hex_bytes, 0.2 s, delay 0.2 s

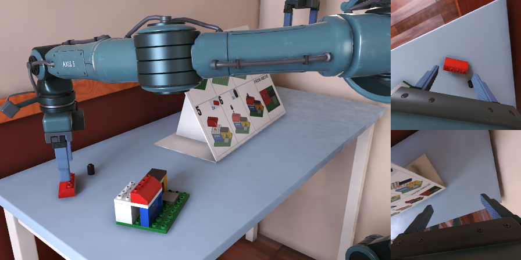R 320 168 1215, 0 100 -1, 77 1 64, 110. L -262 357 698, -1 100 0, -25 -1 97, 77. Base. Camera 414, 0 37 93, 100 0 0

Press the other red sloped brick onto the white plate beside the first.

8008008008008008000008007FD8CD8008008004C1800800800
